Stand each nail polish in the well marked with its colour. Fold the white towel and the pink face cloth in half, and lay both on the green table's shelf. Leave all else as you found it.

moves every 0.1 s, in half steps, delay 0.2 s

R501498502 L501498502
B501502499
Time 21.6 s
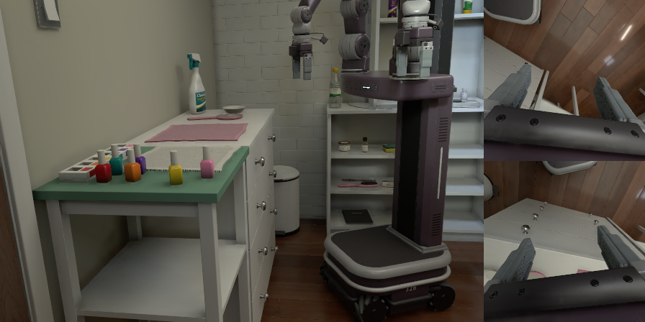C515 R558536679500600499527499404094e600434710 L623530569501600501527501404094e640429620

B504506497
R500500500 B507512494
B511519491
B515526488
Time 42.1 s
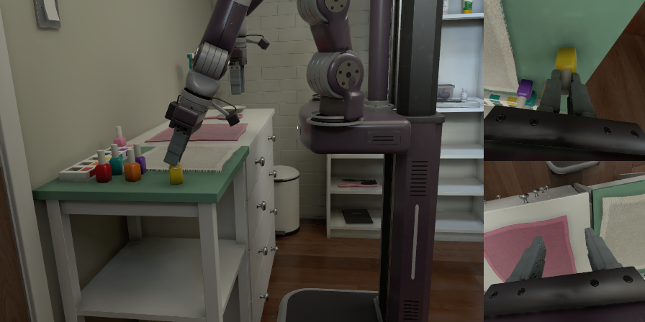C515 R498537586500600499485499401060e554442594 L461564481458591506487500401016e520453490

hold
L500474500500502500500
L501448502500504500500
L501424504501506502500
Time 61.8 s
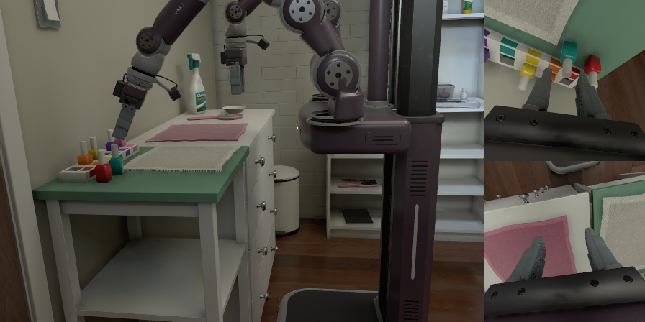C515 R498537587500600499485499401060e554442594 L426554504458591495514501401038e504459505

L486534494500500500500
L490524495
L495512497
hold
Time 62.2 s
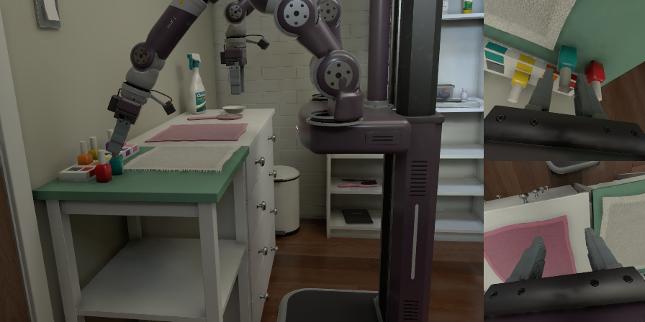C515 R497537586500600499485499401060e554442594 L422562503458591494514500401034e498465505

hold
L502498499500500500475
hold
hold
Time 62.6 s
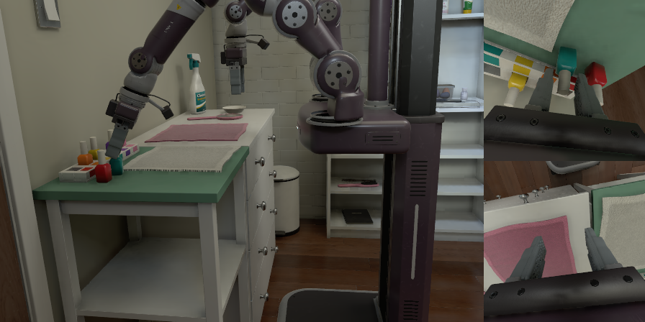C515 R497537586500600499485499401060e554442594 L422564503458591494514500401033e498465505

hold
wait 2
L502480501500502500500
L501460504500504500500
L499444517500510500500
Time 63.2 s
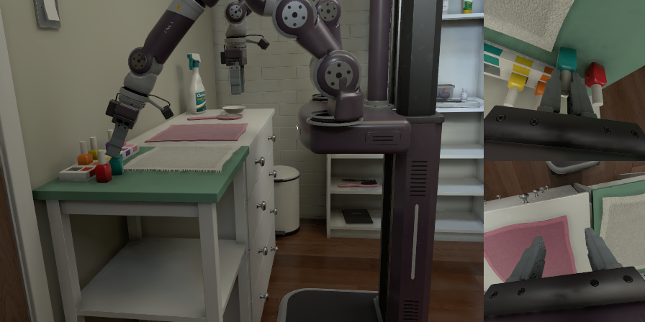C515 R497537586500600499485499401060e554442594 L422564503459591494514500401015e498465505

L494438535500514500500
L487456562500520500500
L479484585500524500500
L474498595500524500500
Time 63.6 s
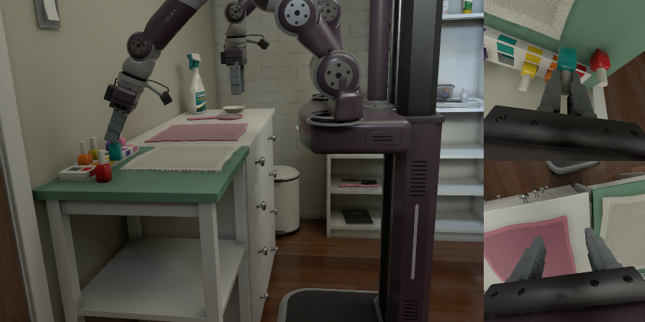C515 R498537586500600499485499401060e554442594 L421552508458591497506500400015e502461507

L471502592501524502500
L462508576501518502500
L454512555501512502500
L454512534
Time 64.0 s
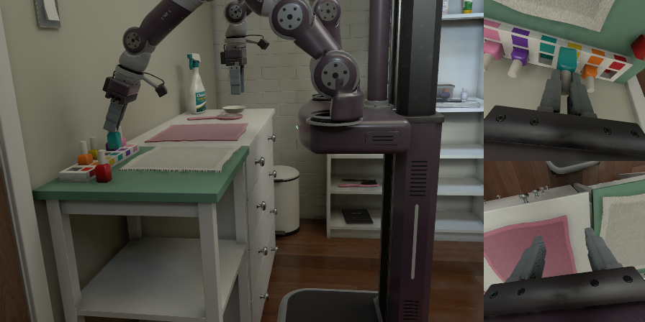C515 R497537587500600499485499401060e554442594 L414552527459591504488499401015e497467515

L463512517
L480506504
hold
hold
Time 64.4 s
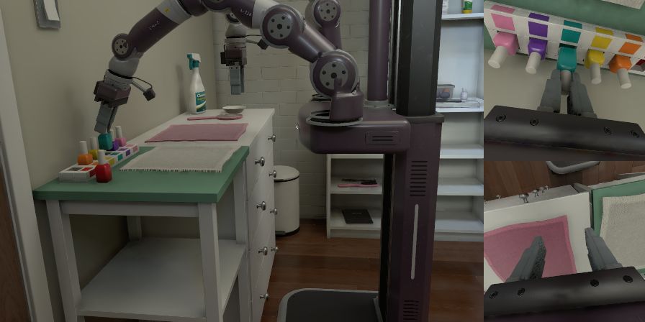C515 R497538587500600499485499401060e554442594 L405555534459591506485499401015e491474517

hold
hold
hold
L500506500500504500500
L501512502500506500500
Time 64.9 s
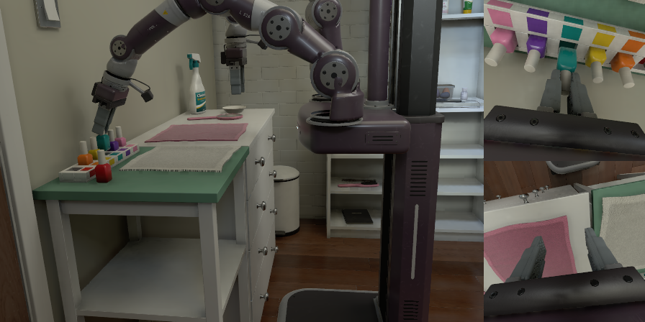C515 R497537587500600499485499401060e554442594 L405555534458591506485499401015e491474517

L502516501
L502518499
L502522499
L502524499
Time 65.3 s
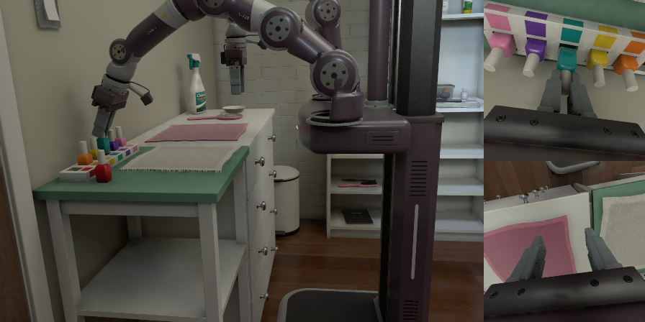C515 R497537587500600499485499401060e554442594 L405558534458591507482499402015e490476517

L502516501
hold
hold
L502500499
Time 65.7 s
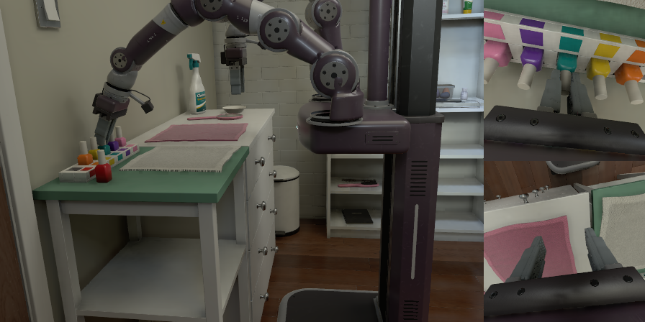C515 R497537587500600499485499401060e554442594 L405562534458591507482499402015e489478517

L502500499502500499515
L504496499
L504488499500500500508
L512460497
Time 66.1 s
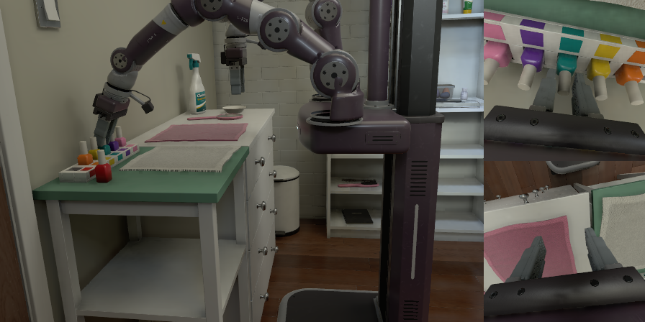C515 R497538587500600499485499401060e554442594 L405562534459591507482500402030e489477517

L522436491500500500503
L533432463
L539444434500498500500
L543470410
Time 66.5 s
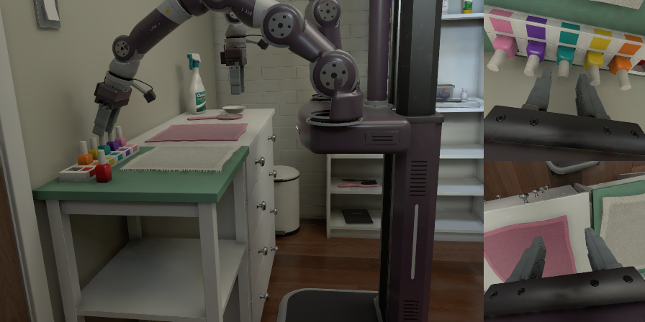C515 R497537587500600499485499401060e554442594 L409552530458590507482500402038e495469515

L541488396499496498500
L540498393
L540500393500496500500
L538504395
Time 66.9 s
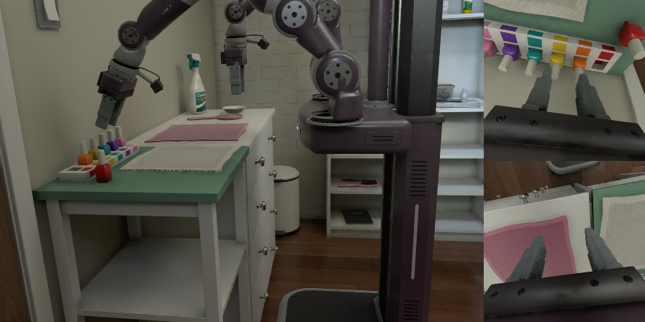C515 R497537586500600499485499401060e554442594 L418548510458591507484500401038e502461505

L533508405499496498500
L519518430
L505526459
L499518484
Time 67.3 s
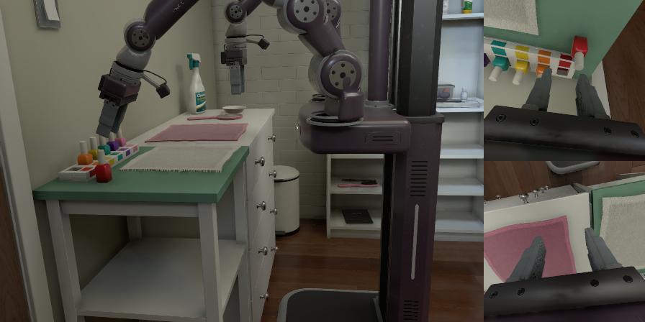C515 R498537586500600499485499401060e554442594 L424550491458591507486501401038e505459496

hold
hold
hold
hold
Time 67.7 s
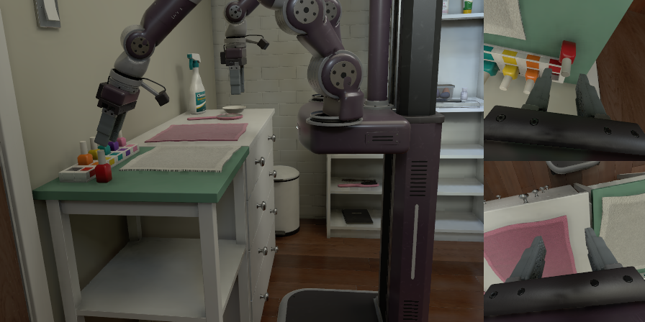C515 R497537586500600499485499401060e554442594 L424553489459591506486501401038e504460495

hold
L496512501
L490524501500500500496
L484534501
L482540501499500502497
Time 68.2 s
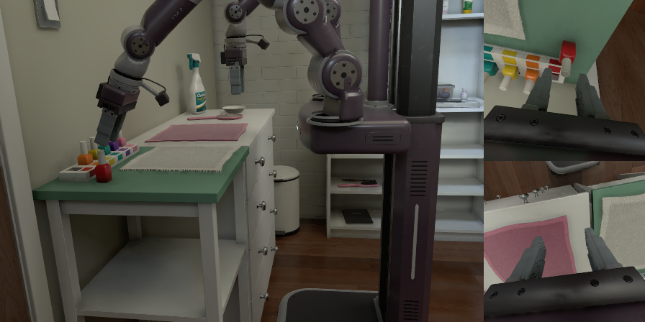C515 R497537586500600499485499401060e554442594 L423554489459591506486500401038e502462494

L484536501
L488526501
L494512502
L500502500
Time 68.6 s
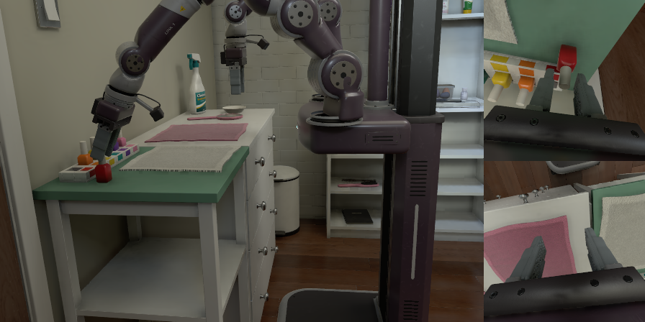C515 R497537586500600499485499401060e554442594 L419563489458591506486500401032e496468494

hold
L502498501500500500477
L502498501
hold
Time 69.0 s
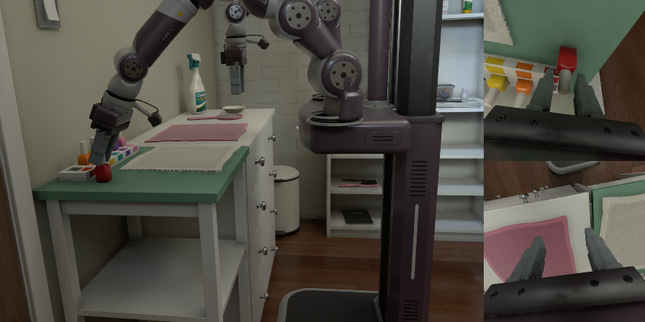C515 R497537586500600499485499401060e554442594 L418564489458591506486500401032e496468494

hold
hold
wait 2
L502476499
L499454502
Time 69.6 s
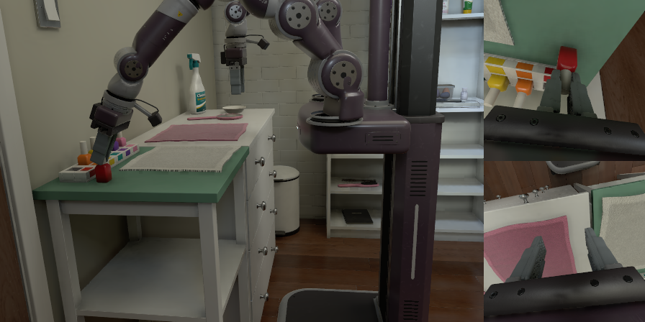C515 R497537586500600499485499401060e554442594 L418564489458591506486500401016e496468494

L481442514
L460442528500502500500
L437468533
L424500533
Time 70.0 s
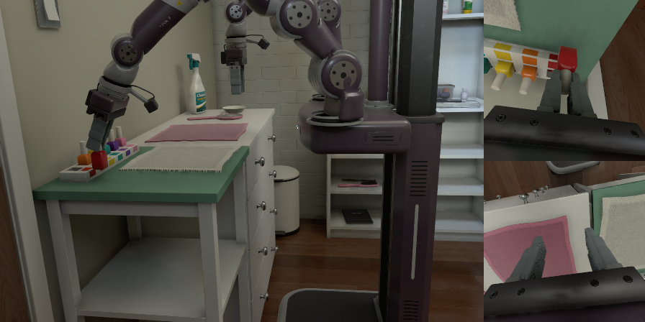C515 R498537586500600499485499401060e554442594 L414553492458591506486500401016e497466496

L432514524
L452514514
L475506507
hold
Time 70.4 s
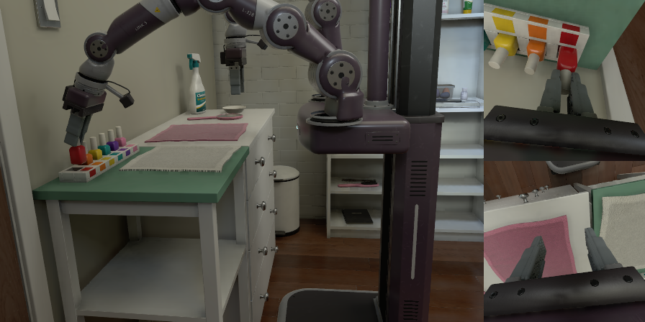C515 R497538586500600499485499401060e554442594 L400555496459591506486500401016e488476498

hold
hold
L502506501500504500500
L502514501500506500500
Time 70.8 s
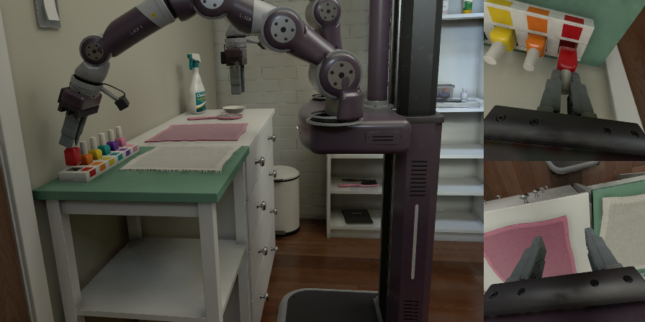C515 R497537586500600499485499401060e554442594 L399555497458591506486500401016e487478498

L502516501
L502518501
L502522501
L502524501
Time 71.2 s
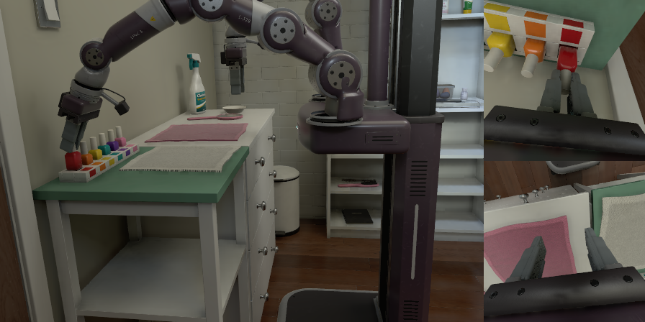C515 R497537586500600499485499401060e554442594 L399559497458591507483500401016e486479498

L502514501
hold
hold
R491500492501482502500 L502496499500500500515
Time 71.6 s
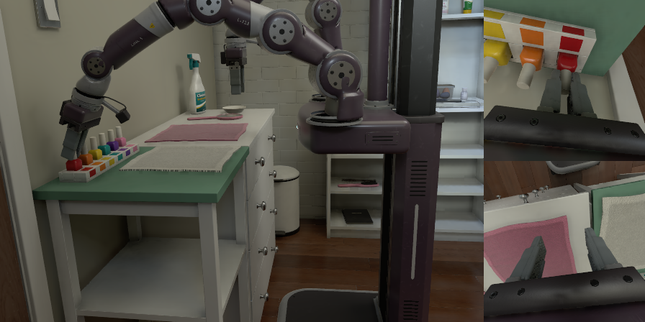C515 R497537586500600499485499401060e554442594 L399562497458591507483500401016e486481498

R478504483502464501500 L504490499500500500519
R470506477502454501500 L512466499
R467506474503448503500 L520442498500502500505
R469506474503446503500 L534434503498508499500
